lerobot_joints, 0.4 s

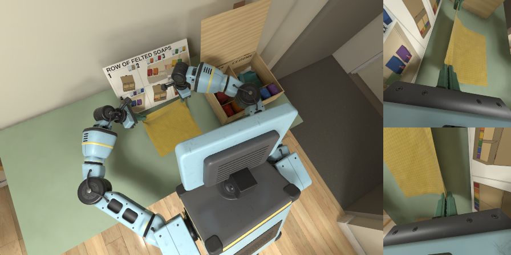R joints 131 10 -101 58 110 -94 -44, 601 -82 906, -18 0 -98, 98 -1 -18, 2. L joints 118 38 -86 72 -52 75 122, 601 145 906, -13 -68 -72, -99 1 17, 2. Torso joints 340. Base. Camera 222 185 1868, 21 -23 -95, -49 -87 10
{"right_j1.pos": 131.1, "right_j2.pos": 10.2, "right_j3.pos": -101.4, "right_j4.pos": 57.5, "right_j5.pos": 110.4, "right_j6.pos": -94.2, "right_j7.pos": -43.5, "right_grip.pos": 2, "left_j1.pos": 117.9, "left_j2.pos": 37.9, "left_j3.pos": -86.1, "left_j4.pos": 71.9, "left_j5.pos": -52.2, "left_j6.pos": 74.6, "left_j7.pos": 121.6, "left_grip.pos": 2, "t1.pos": 340.2, "forward.pos": 0.0, "left.pos": 0.0, "turn_left.pos": 0.0}

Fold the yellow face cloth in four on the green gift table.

{"right_j1.pos": 131.2, "right_j2.pos": 11.0, "right_j3.pos": -101.5, "right_j4.pos": 59.6, "right_j5.pos": 110.0, "right_j6.pos": -93.3, "right_j7.pos": -42.4, "right_grip.pos": 3, "left_j1.pos": 117.7, "left_j2.pos": 38.3, "left_j3.pos": -86.2, "left_j4.pos": 72.9, "left_j5.pos": -52.5, "left_j6.pos": 73.9, "left_j7.pos": 121.7, "left_grip.pos": 3, "t1.pos": 340.2, "forward.pos": 0.0, "left.pos": 0.0, "turn_left.pos": 0.0}
